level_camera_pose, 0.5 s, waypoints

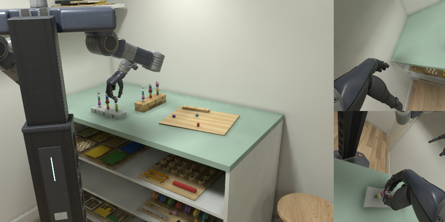R -294 561 1705, 0 100 1, -85 1 -52, 20, tips 15 29 125, 24 64 126, 6 64 125, -10 40 66, -22 39 60. L -722 437 1651, 0 100 0, 17 0 -99, 96, tips 15 12 123, 21 -106 124, 4 -106 125, -13 -107 122, -28 -104 102. Base. Camera 683, -1 36 93, 100 2 0
R426640676500600501415501448020t500500500i500500500m500500500r500500500l500500500 L319609663500600500517500401096t500500500i500500500m500500500r500500500l500500500 B500500500

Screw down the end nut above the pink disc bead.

R426640676500600500472501404000t500504499i500492499m500490500
